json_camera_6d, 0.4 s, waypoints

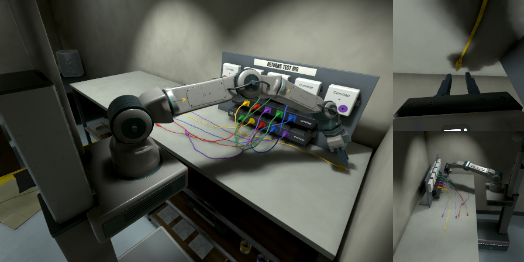R 596 115 810, 48 87 15, 52 -42 75, 33. Base. Camera 551, 2 -86 -51
{"arm": {"position": [0.596, 0.115, 0.810], "rotation": [-0.708, 0.277, 0.649, 0.520, -0.417, 0.745], "gripper": 0.033}, "base": [0.000, 0.000, 0.000]}

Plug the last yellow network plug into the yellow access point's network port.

{"arm": {"position": [0.592, 0.146, 0.833], "rotation": [-0.662, 0.338, 0.669, 0.532, -0.417, 0.737], "gripper": 0.033}, "base": [0.000, 0.000, 0.000]}
